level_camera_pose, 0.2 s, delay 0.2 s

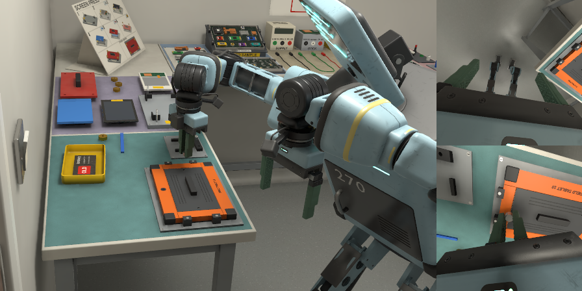R -38 639 1257, 0 100 0, 64 1 -77, 14. L 172 521 859, 0 100 0, -60 0 80, 110. Base. Camera 713, 3 44 90, 100 -8 0
R491660564500600500564501423014 L543630465500600500440500580110 B500500500

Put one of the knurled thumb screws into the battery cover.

R490662560500600500574500432000
